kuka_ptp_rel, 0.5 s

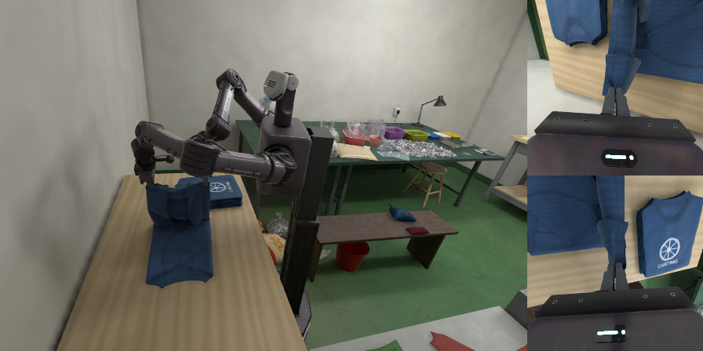R joints 136 -6 -110 105 -69 40 3, 359 39 271, 4 -22 -97, 20 -95 22, 2. L joints 112 34 -108 87 -62 28 -18, 572 86 270, 8 -39 -92, -19 90 -40, 2. Torso joints 750. Base. Camera 189 1053 852, -7 -88 -46, -100 3 9

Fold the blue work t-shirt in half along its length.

R: PTP_REL {A1 -0.91, A2 -2.62, A3 -0.78, A4 -1.43, A5 2.02, A6 -0.58, A7 1.79}
R: GRIP(0.0)
L: PTP_REL {A1 -1.79, A2 4.28, A3 -0.05, A4 2.47, A5 2.54, A6 -1.05, A7 -1.46}
L: GRIP(2.6)
